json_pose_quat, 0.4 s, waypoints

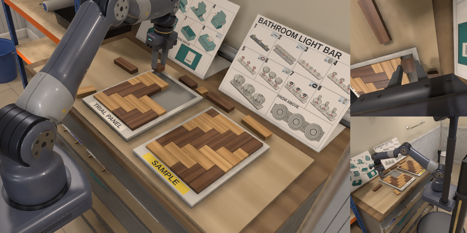R 638 193 73, -10 0 -100, 100 -1 -10, 34. Base. Camera -104 -591 741, 56 51 -65, 72 -69 8
{"arm": {"position": [0.638, 0.193, 0.073], "rotation": [0.033, -0.710, -0.703, 0.036], "gripper": 0.034}, "base": [0.000, 0.000, 0.000]}

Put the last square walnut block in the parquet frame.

{"arm": {"position": [0.635, 0.197, 0.052], "rotation": [0.034, -0.712, -0.701, 0.036], "gripper": 0.000}}
